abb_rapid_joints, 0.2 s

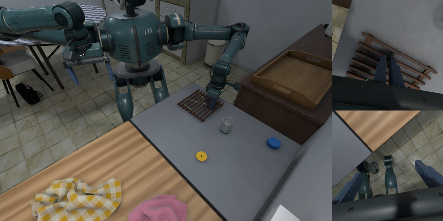R joints 133 47 -104 110 -57 97 -118, 372 -188 258, 0 0 -100, 0 -100 0, 110. L joints 96 70 -103 116 -92 82 -90, 394 315 24, 0 1 -100, 70 -72 0, 7. Torso joints 251. Base. Camera 922 -56 602, -68 17 -71, 25 97 -1
T_ROB_R: MoveAbsJ [133.2,46.8,-104.0,110.4,-56.6,97.2,-117.9], vmax, fine, tool0;
T_ROB_R: g_MoveTo 110.0;
T_ROB_L: MoveAbsJ [95.6,70.1,-103.0,116.3,-92.0,82.5,-89.6], vmax, fine, tool0;
T_ROB_L: g_MoveTo 7.4;
Set_torso [250.8];
Set_base [0.0,0.0,0.0];

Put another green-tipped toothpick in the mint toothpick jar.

T_ROB_R: MoveAbsJ [133.1,46.8,-104.0,110.4,-56.6,97.1,-117.9], vmax, fine, tool0;
T_ROB_L: MoveAbsJ [95.4,69.9,-103.0,115.9,-91.7,82.4,-89.9], vmax, fine, tool0;
T_ROB_L: g_MoveTo 0.4;
Set_base [-0.1,0.0,0.0];
